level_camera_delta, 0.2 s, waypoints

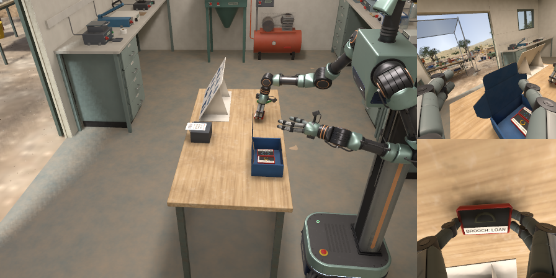R 284 1121 1921, -15 99 4, -27 0 -96, 85, tips 0 -54 145, 12 48 146, -12 49 147. L 316 811 1312, -82 0 57, 55 28 78, 115, tips 0 67 145, 12 -66 146, -12 -66 146. Base. Camera 1955, -2 56 83, 100 4 0

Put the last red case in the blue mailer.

R506468499500500500485t500515500i500486500m500489500 L500500500500500500501t500501500i500501500m500500500 B500500500
